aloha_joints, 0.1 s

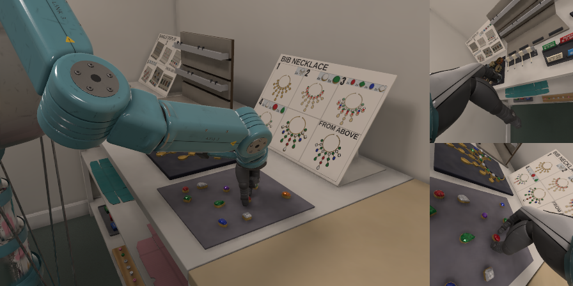R joints -25 45 23 83 81 -46 -49, 302 -542 15, 0 0 -100, 98 22 0, 13, tips 15 27 124, 16 67 125, 6 43 74. L joints 8 39 -1 143 32 -100 32, 372 283 238, 0 0 -100, -100 0 0, 96, tips 15 12 123, 21 -106 124, 4 -106 125. Torso joints 400. Base. Camera -297 -807 418, 80 47 -39, 51 -86 0
[0.135, 0.689, -0.022, 2.494, 0.558, -1.753, 0.554, 1.00, 0.015, 0.012, 0.123, 0.021, -0.106, 0.124, 0.004, -0.106, 0.125, -0.441, 0.789, 0.397, 1.452, 1.410, -0.796, -0.861, 0.14, 0.015, 0.027, 0.124, 0.016, 0.067, 0.125, 0.006, 0.043, 0.074, 0.400, 0.000, 0.000, 0.000]

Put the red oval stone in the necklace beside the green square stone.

[0.136, 0.689, -0.024, 2.494, 0.558, -1.753, 0.554, 1.00, 0.015, 0.012, 0.123, 0.021, -0.106, 0.124, 0.004, -0.106, 0.125, -0.438, 0.788, 0.394, 1.449, 1.409, -0.795, -0.862, 0.12, 0.015, 0.029, 0.124, 0.016, 0.065, 0.125, 0.006, 0.043, 0.074, 0.400, 0.000, 0.000, 0.000]
